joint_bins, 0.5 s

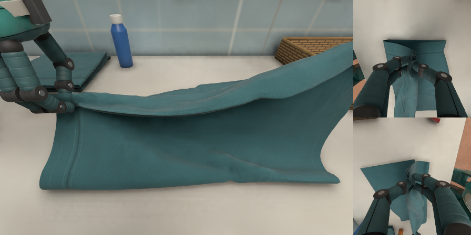R joints 82 78 -65 122 97 -88 -118, 379 -249 195, 0 0 -100, -100 0 0, 0, tips 0 -6 143, 12 8 145, -12 7 145. L joints 105 65 -106 120 -85 59 73, 382 176 110, 0 -5 -100, 100 2 0, 1, tips 0 8 142, 12 -10 145, -12 -11 145. Torso joints 484. Base. Head 0 42. Camera 192 0 246, 74 0 -67, 0 -100 0

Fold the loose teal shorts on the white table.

137 105 118 83 123 126 107 0 128 128 128 128 128 128 128 128 128 124 132 131 120 134 123 112 0 128 128 128 128 128 128 128 128 128 127 128 128 128 128 128
